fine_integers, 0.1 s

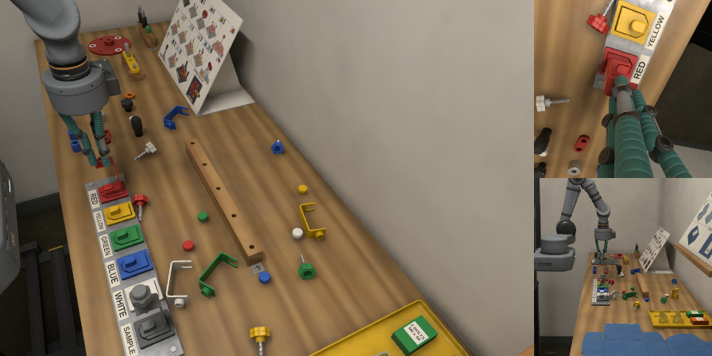R 315 182 120, 0 0 -100, -49 -87 0, 16. Base. Camera 318 -529 672, 36 63 -69, 89 -46 4
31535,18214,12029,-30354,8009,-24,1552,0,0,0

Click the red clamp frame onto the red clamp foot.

31562,18221,11545,-30348,8009,-51,7,4,-2,-1
